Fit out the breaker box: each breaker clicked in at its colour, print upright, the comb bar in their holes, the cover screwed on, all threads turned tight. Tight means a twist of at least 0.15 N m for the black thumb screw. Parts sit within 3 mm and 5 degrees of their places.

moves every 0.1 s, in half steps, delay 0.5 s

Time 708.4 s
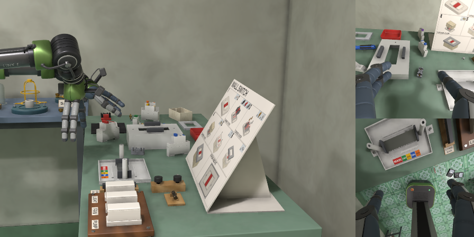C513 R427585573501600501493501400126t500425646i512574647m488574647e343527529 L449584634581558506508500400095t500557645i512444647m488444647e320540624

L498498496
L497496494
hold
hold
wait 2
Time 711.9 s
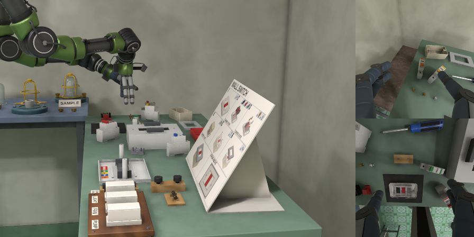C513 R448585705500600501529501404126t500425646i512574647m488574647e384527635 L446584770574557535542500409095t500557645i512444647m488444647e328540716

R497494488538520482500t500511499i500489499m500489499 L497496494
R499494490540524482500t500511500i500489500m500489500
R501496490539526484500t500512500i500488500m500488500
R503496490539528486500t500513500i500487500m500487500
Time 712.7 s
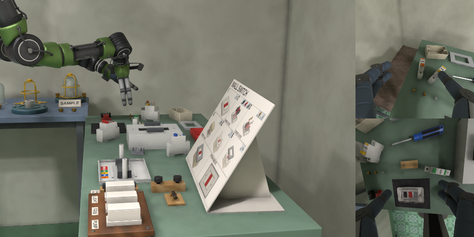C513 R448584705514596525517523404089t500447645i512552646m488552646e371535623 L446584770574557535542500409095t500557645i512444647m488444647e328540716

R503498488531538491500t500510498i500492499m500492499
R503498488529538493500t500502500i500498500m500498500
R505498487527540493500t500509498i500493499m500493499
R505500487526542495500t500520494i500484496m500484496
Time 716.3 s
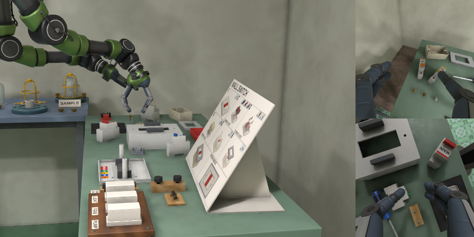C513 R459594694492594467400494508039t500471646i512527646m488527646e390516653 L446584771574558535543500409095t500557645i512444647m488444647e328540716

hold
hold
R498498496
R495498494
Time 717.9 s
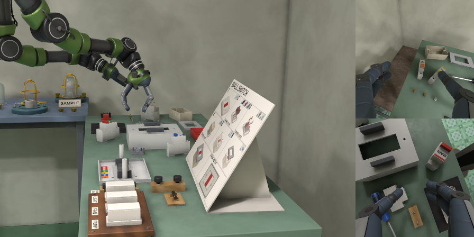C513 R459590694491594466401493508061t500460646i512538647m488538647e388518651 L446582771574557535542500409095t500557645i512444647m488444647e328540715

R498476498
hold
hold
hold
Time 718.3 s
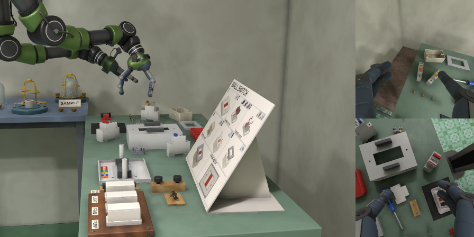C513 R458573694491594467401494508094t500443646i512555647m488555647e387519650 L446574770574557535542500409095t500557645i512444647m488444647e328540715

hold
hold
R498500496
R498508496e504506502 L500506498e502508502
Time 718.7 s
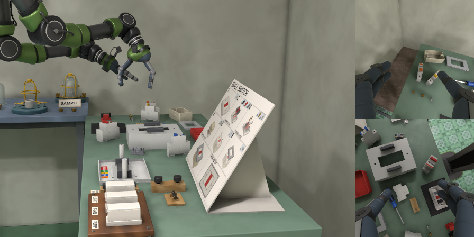C513 R458569694491594466401493508095t500443646i512555647m488555647e387519650 L446574770574557535542500409095t500557645i512444647m488444647e328540715

R498522496e504520502 L500520498e502524502
R498540498e504536502 L500540498e502540502
R500556498e504546502 L498556498e502550502
R500564498e504550502 L498564498e502554502
R500560498e502552502 L498560498e502554502
R498552498e502552502 L498552498e502554502
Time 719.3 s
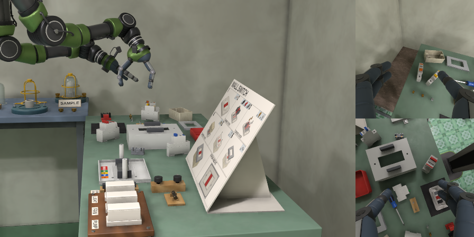C513 R458570694491594466401493508095t500443646i512555647m488555647e387520650 L446575770574557535542500409095t500557645i512444647m488444647e328541715

R498550498e502552502 L498550498e502554502
R498552496e502552502 L498550498e502554502
R498552496e502552502 L498552498e502554502
R498548498e502552502 L500546498e502554502
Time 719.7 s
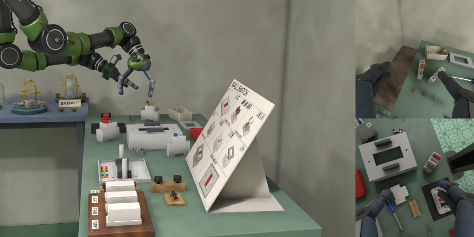C513 R459580694491594466401493508095t500443646i512555647m488555647e387528650 L446585770574558535542500409095t500557645i512444647m488444647e328549715

R498536498e502548502 L500536498e502552502
hold
hold
hold
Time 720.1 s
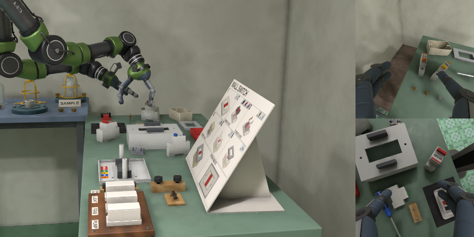C513 R458589694491594466401493508095t500443646i512555647m488555647e387537650 L446594771574557535542500409095t500557645i512444647m488444647e328558715

hold
R500498496504508500500
R502494498506516499500
R508492497512528497500
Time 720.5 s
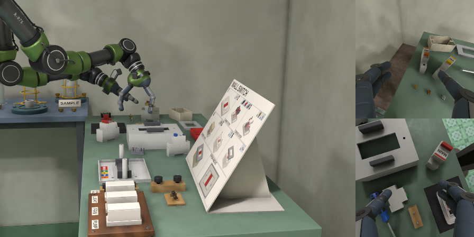C513 R459594694491594466401493508095t500443646i512555647m488555647e387544650 L446599771574557535542500409095t500557645i512444647m488444647e328564715

R512490499516536494500
R516490500517542492500
R518490502519544492500
R520492502517544490500
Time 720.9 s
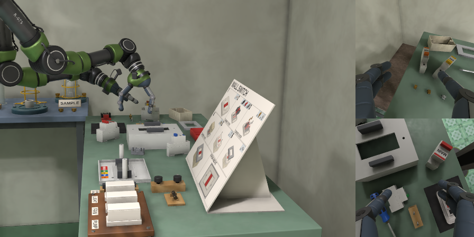C513 R458593694490594468401493511095t500443646i512555647m488555647e388543650 L446599771574557535542500409095t500557645i512444647m488444647e328564715

R522494502517546490500
R524494504517546488500
R524496504517546488500
R524500504515544486500
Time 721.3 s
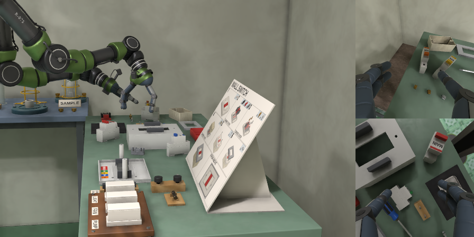C513 R461592695487597479405495532095t500443646i512555647m488555647e390542650 L446599771574557535542500409095t500557645i512444647m488444647e328564715

R522502504515544484500
R522504504512544483500
R522506504512546483500
R522510504510546483500
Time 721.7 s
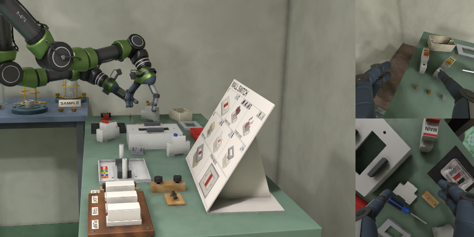C513 R465592696490599492417496555095t500443646i512555647m488555647e393540650 L446599771574557535542500409095t500557645i512444647m488444647e328564715

R522514504510546483500
R520522504508544481500
R519528504508544481500
R515538505506544481500
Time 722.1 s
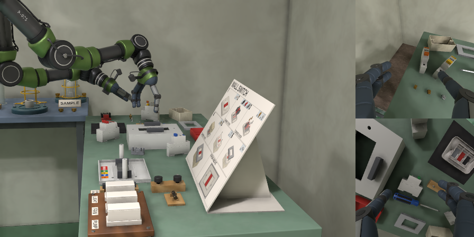C513 R469592697498600501433497574095t500443646i512555647m488555647e395539651 L446599771574557535542500409095t500557645i512444647m488444647e328564715

R512546503506542481500
R506548501504534483500
R504540500503524488500
R500526498
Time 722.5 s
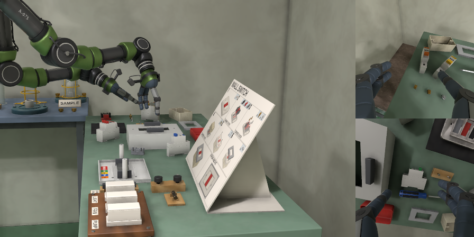C513 R473596698509599506454499589095t500443646i512555647m488555647e397537652 L446599771574557535542500409095t500557645i512444647m488444647e328564715

hold
hold
hold
hold
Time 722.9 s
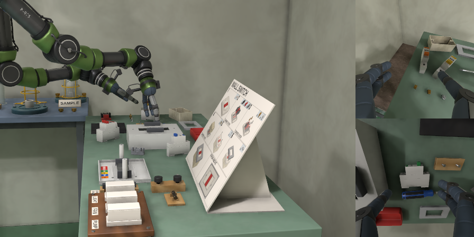C513 R475603699519598506473500596095t500443646i512555647m488555647e398534654 L446599771574557535542500409095t500557645i512444647m488444647e328564715

R498510498
R496524498500500498500
R496538498502500496500
R494546497
R496542496502500496500
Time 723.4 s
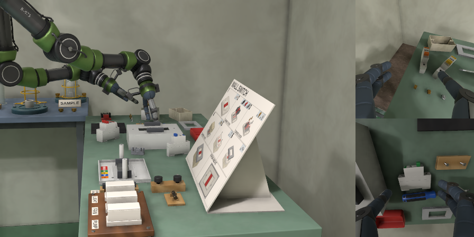C513 R476605699520598505475500597095t500443646i512555647m488555647e398534655 L446599771574557535542500409095t500557645i512444647m488444647e328564715

R496530496
R496516498502500498500
hold
hold
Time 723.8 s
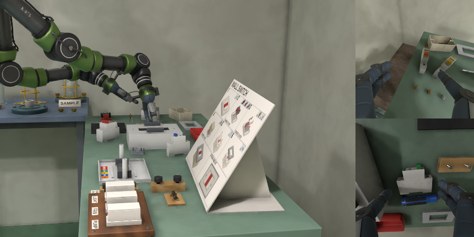C513 R475611699522597506475500597095t500443646i512555647m488555647e398533655 L446599771574557535542500409095t500557645i512444647m488444647e328564715

R498500496
R498500496i500501500
hold
Rt500503500i500495500m500495500
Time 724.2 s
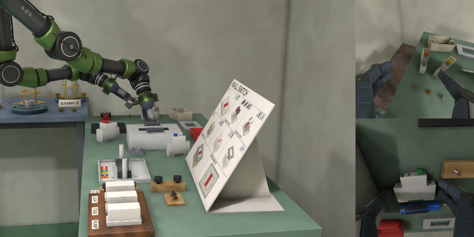C513 R475615699523597506475500597095t500443646i512555647m488555647e399532656 L446599771574557535542500409095t500557645i512444647m488444647e328564715

hold
Rt500504500m500495500
Rt500504499i500494500m500495500
Ri500494500m500495500
Rt500504500i500494501m500495500
Rt500506500i500494501m500495500
Ri500494500m500495500
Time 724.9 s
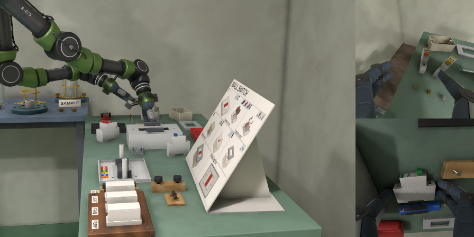C513 R475615699523597507475499597090t500446646i512554646m488551647e399532656 L446599771574557535542500409095t500557645i512444647m488444647e328564715

Rt500500501m500499500
Rt500499500i500494500
Ri500494501
Ri500494501
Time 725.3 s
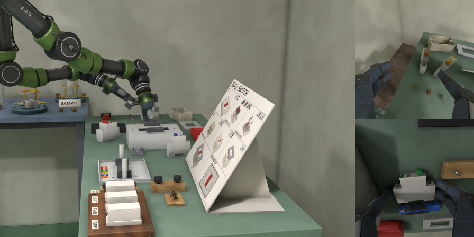C513 R475615699523597507475499597081t500450645i512551646m488546647e399532656 L446599771574557535542500409095t500557645i512444647m488444647e328564715

hold
hold
Ri500495500
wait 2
Rt500508500i500495500m500494500
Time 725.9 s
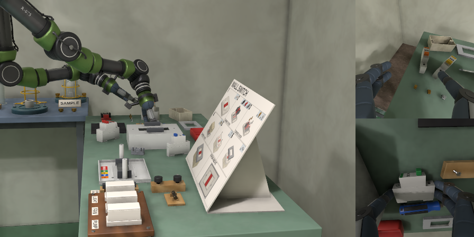C513 R475615699523597507475499597079t500450645i512546646m488546647e399532656 L446599771574557535542500409095t500557645i512444647m488444647e328564715

Rt500516499i500489499m500488499
Rt500522498i500483499m500484499
Rm500483499
Rt500521497i500480498m500481498
hold
Rt500521498
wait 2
R498486496t500532494i500471496m500472496
R498470496t500543488i500463493m500463492
R499438494498494504500t500544487i500462492m500462492
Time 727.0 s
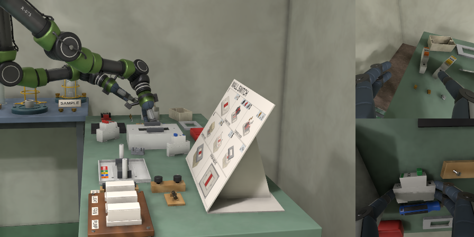C513 R475615699523597507475499597074t500454645i512545646m488545647e399532656 L446599771574557535542500409095t500557645i512444647m488444647e328564715

R499414490495488513500t500545486m500462491
R497406474492480521500
R496410458491474527500
R492424440489470531500
R491438429487468533500
R488450419485466532500
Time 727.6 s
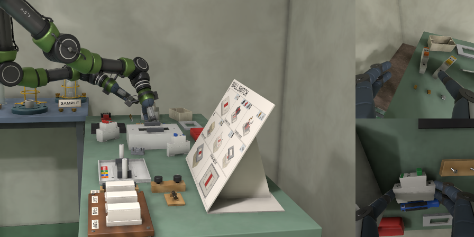C513 R475609699521597506474499597073t500455645i512545646m488545647e397535654 L446599771574557535542500409095t500557645i512444647m488444647e328564715

R487458413483466532500
R487464407481466530500
R486470403479468530500
R486476399477468528500
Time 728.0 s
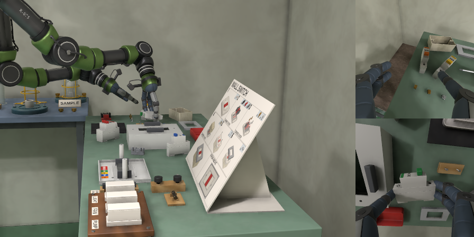C513 R474595692506600503460500592073t500455645i512545646m488545647e398537650 L446599771574557535542500409095t500557645i512444647m488444647e328564715

R484480397477466528500
R484484395475466527500
R481488393475466527500
R481490393472466525500
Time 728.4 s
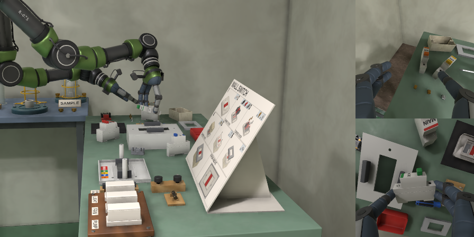C513 R472589678488599492443500582073t500455645i512545646m488545647e399539644 L446599771574557535542500409095t500557645i512444647m488444647e328564715

R481494391472468523500
R481496391470468521500
R481498391470466521500
R481500391468466519500
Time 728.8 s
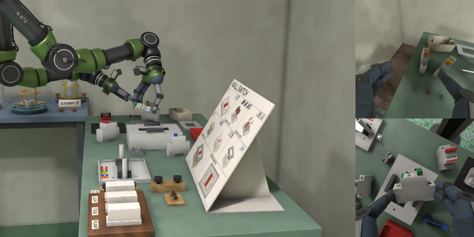C513 R470586661476594476429500570073t500455645i512545646m488545647e398543639 L446599771574557535542500409095t500557645i512444647m488444647e328564715

R479502394468466517500
R479506394467466515500
R479508394467466513500
R480512396465466512500
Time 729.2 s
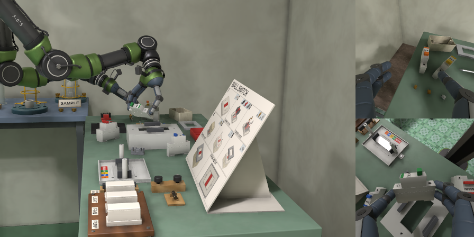C513 R467585643471585457417500556073t500455645i512545646m488545647e394548633 L446599770574557535542500409095t500557645i512444647m488444647e328564715

R480514398465468512500 L498498498
R480518399465468510500
R480520401465466508500
R479524406464466506500
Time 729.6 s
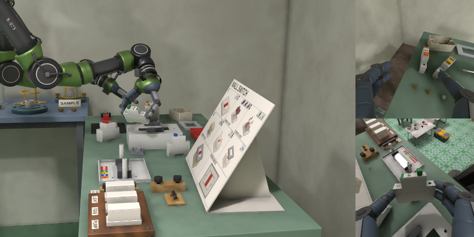C513 R465585625473573437408500539073t500455645i512545646m488545647e385554626 L446599770574557535542500409095t500557645i512444647m488444647e328564715

R479528410462466504500
R482534417462466502500
R482542423464466500500
R484548435464468500500
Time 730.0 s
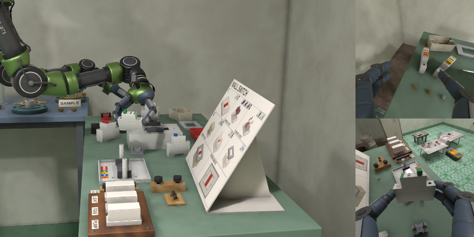C513 R462587608483557420402500521073t500455645i512545646m488545647e374560619 L446599770574557535542500409095t500557645i512444647m488444647e328564715

R485554449468470497500
R489548467474476499500
R492540481482482498500
R497524492490488499500
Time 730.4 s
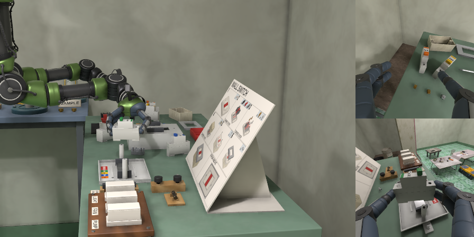C513 R460592592499539408400500502073t500455645i512545646m488545647e361563612 L446599770574557535542500409095t500557645i512444647m488444647e328564715

hold
hold
hold
hold
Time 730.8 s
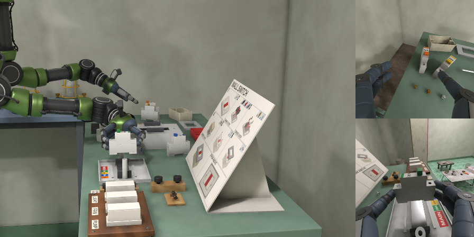C513 R458600584514522403401500486073t500455645i512545646m488545647e354564609 L446599770574557535542500409095t500557645i512444647m488444647e328564715

R496508502504502498500
R494516505508504495500
R492526505509504491500
R492530503507504489500
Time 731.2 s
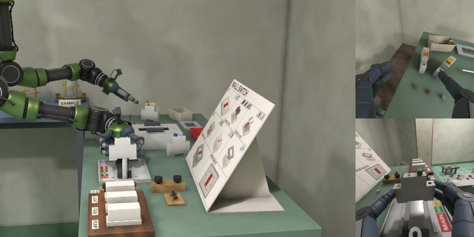C513 R458602584518519403402500482073t500455645i512545646m488545647e353564609 L446599770574557535542500409095t500557645i512444647m488444647e328564715

R494532501505502491500
R496526500
R500518500
R502510502
R506504501500500502500
